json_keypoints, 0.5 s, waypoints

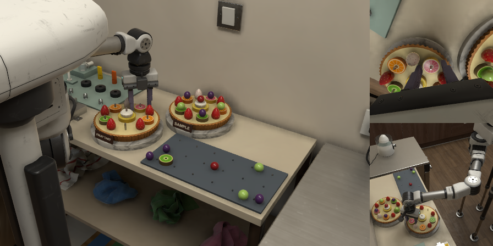R 815 219 65, 0 0 -100, 76 -65 -1, 48. Base. Camera -147 -550 729, 73 45 -51, 54 -84 3
{"arm": {"points": [816.0, 219.0, 184.5, 789.7, 241.3, 64.7, 841.2, 197.3, 64.4]}, "base": [0.0, 0.0, 0.000]}

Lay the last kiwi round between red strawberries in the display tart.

{"arm": {"points": [806.4, 204.8, 221.4, 779.5, 226.5, 101.6, 832.2, 183.8, 101.2]}, "base": [0.1, 0.2, 0.000]}
